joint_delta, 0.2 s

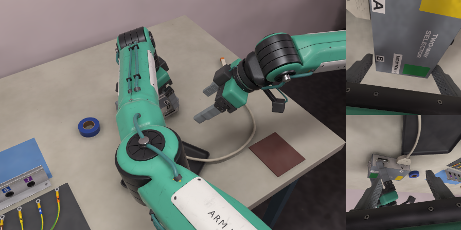R joints 79 19 -82 99 -122 65 -141, 639 87 162, 44 43 -79, -69 72 0, 81. L joints 79 10 -81 34 95 -75 -61, 822 105 54, 5 -34 -94, 99 15 0, 110. Torso joints 652. Camera 205 419 711, 59 -33 -74, -49 -87 0

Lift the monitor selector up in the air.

L499497500496499502499500
